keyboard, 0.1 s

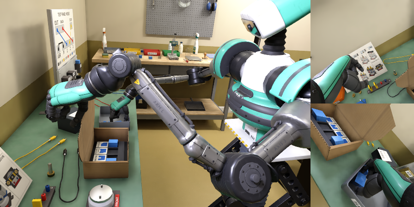R -150 534 1016, -1 100 0, -87 0 -49, 30, tips 15 15 125, 15 78 125, 6 44 74, -10 40 66, -21 39 59. L -207 263 498, -27 95 17, 96 26 8, 17, tips 15 -25 124, 15 -69 125, 6 -44 74, -10 -40 66, -21 -39 60. Base. Camera 570, 2 38 92, 100 -6 0

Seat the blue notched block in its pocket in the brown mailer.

R> f1 x1 L> x1
